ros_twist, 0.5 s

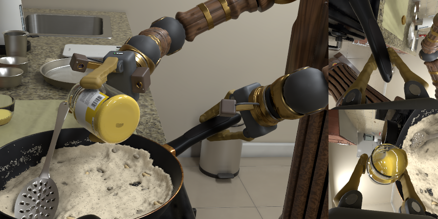R 707 -213 173, 91 38 -16, -19 3 -98, 73. L 457 -160 87, -10 -82 -57, -4 -57 82, 18. Camera 1146 225 415, -76 -55 -36, -61 79 7

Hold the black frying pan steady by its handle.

right_twist: {linear: {x: -0.014, y: -0.011, z: 0.006}, angular: {x: -0.68, y: -0.03, z: 0.18}}
right_gripper: {position: 0.064}
left_twist: {linear: {x: 0.000, y: 0.000, z: 0.000}, angular: {x: 0.00, y: 0.00, z: 0.00}}
left_gripper: {position: 0.000}
